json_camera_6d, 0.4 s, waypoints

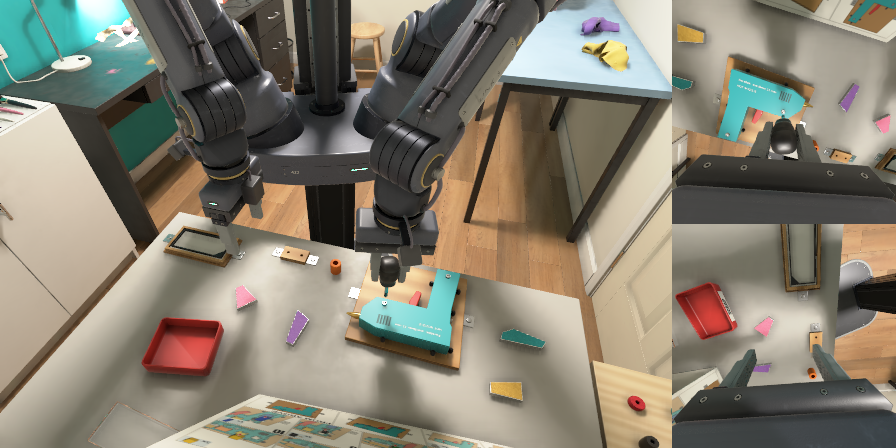R -158 9 666, 3 71 70, 30 -67 68, 80. L 84 78 611, 0 70 71, -100 -4 4, 31. Base. Camera 616, -2 -72 -70
{"right": {"position": [-0.158, 0.009, 0.666], "rotation": [-0.953, -0.191, 0.233, 0.300, -0.673, 0.676], "gripper": 0.080}, "left": {"position": [0.084, 0.078, 0.611], "rotation": [-0.057, 0.708, -0.703, -0.998, -0.041, 0.041], "gripper": 0.031}, "base": [0.000, 0.000, 0.000]}

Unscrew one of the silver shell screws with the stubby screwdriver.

{"right": {"position": [-0.158, 0.009, 0.666], "rotation": [-0.953, -0.191, 0.233, 0.300, -0.672, 0.677], "gripper": 0.080}, "left": {"position": [0.083, 0.082, 0.615], "rotation": [-0.062, 0.708, -0.703, -0.998, -0.043, 0.044], "gripper": 0.000}, "base": [0.000, 0.000, 0.000]}
